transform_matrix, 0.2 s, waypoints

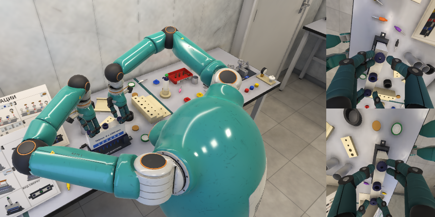R 406 -34 171, 0 0 -100, -99 11 0, 26, tips 0 -22 145, 12 21 146, -12 21 146. L 453 96 171, 0 1 -100, 100 -10 0, 26, tips 0 22 145, 12 -21 147, -12 -21 147. Base. Camera -146 509 924, 38 -63 -67, -84 -55 4
right matrix: -0.107 -0.994 0.002 0.406 -0.994 0.107 0.003 -0.034 -0.003 -0.002 -1.000 0.171; gripper: 0.026; thumb: 0.000 -0.022 0.145; index: 0.012 0.021 0.146; middle: -0.012 0.021 0.146
left matrix: 0.098 0.995 -0.004 0.453 0.995 -0.098 0.011 0.096 0.010 -0.005 -1.000 0.171; gripper: 0.026; thumb: 0.000 0.022 0.145; index: 0.012 -0.021 0.147; middle: -0.012 -0.021 0.147
base: 0.000 0.000 0.000

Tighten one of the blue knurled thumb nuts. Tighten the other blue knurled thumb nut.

right matrix: 0.348 -0.938 0.000 0.406 -0.938 -0.348 0.003 -0.033 -0.003 -0.002 -1.000 0.171; thumb: 0.000 -0.022 0.146; middle: -0.012 0.020 0.146
left matrix: -0.357 0.934 0.000 0.454 0.934 0.357 0.011 0.097 0.010 0.004 -1.000 0.171; gripper: 0.025; index: 0.012 -0.020 0.147; middle: -0.012 -0.020 0.147
